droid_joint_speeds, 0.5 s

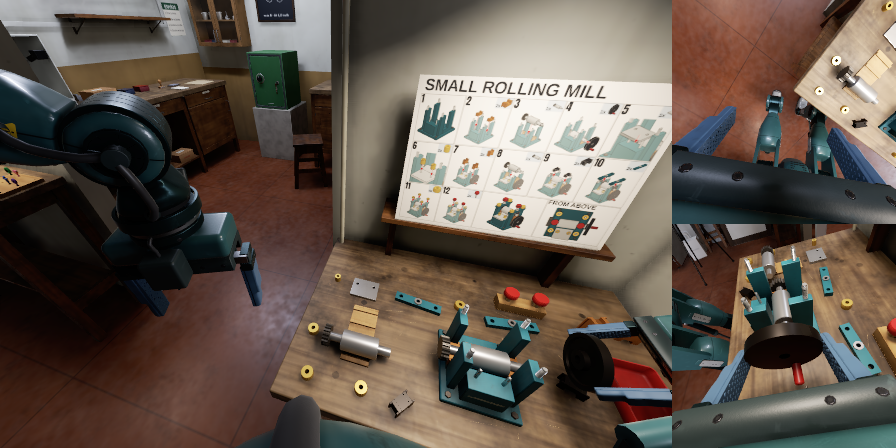R joints 114 126 -123 104 -51 79 -94, 245 -435 129, 32 75 -58, 92 -39 0, 83. L joints 143 34 -127 126 -55 66 -110, 330 130 270, 0 0 -100, 0 -100 0, 110. Torso joints 426. Base. Camera 115 -11 547, 78 -9 -61, -12 -99 0

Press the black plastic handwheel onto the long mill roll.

[0.20, -0.06, -0.53, -0.14, -0.02, -0.27, -0.25, 0.34, -0.01, 0.00, 0.00, -0.01, 0.01, 0.00, -0.01, 0.00, 0.002, 0.000, 0.000, 0.000]
